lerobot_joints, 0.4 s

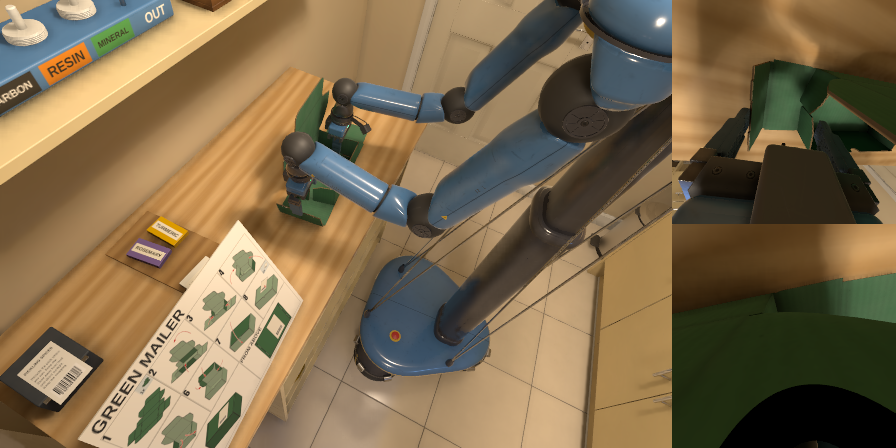R joints -10 16 74 0 -90 8, 524 -134 18, 1 0 -100, 4 -100 0, 6. L joints -2 13 91 13 -103 8, 511 154 91, 1 -22 -98, 5 -97 22, 94. Torso joints 826. Base. Camera 246 744 889, 15 -55 -82, -92 -38 9
{"right_j1.pos": -10.2, "right_j2.pos": 16.1, "right_j3.pos": 74.5, "right_j4.pos": 0.1, "right_j5.pos": -90.2, "right_j6.pos": 8.1, "right_grip.pos": 7, "left_j1.pos": -2.0, "left_j2.pos": 12.9, "left_j3.pos": 91.3, "left_j4.pos": 12.8, "left_j5.pos": -103.0, "left_j6.pos": 8.1, "left_grip.pos": 100, "t1.pos": 825.7, "forward.pos": 0.0, "left.pos": 0.0, "turn_left.pos": 0.0}

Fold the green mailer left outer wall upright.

{"right_j1.pos": -10.4, "right_j2.pos": 16.9, "right_j3.pos": 71.8, "right_j4.pos": 0.2, "right_j5.pos": -88.9, "right_j6.pos": 8.3, "right_grip.pos": 0, "left_j1.pos": -8.7, "left_j2.pos": 14.4, "left_j3.pos": 86.3, "left_j4.pos": 10.4, "left_j5.pos": -99.1, "left_j6.pos": 13.1, "left_grip.pos": 100, "t1.pos": 823.5, "forward.pos": 0.0, "left.pos": -0.6, "turn_left.pos": -0.1}
